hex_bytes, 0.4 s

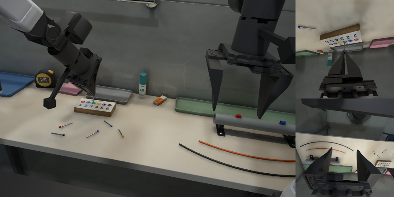R 170 183 313, -2 100 -1, -98 -2 17, 75. L -156 321 589, 34 73 59, -90 6 44, 4. Camera 382, 3 49 87, 100 -7 0

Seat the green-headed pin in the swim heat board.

8008008008008008000007D77FB8298067C27FFFFF
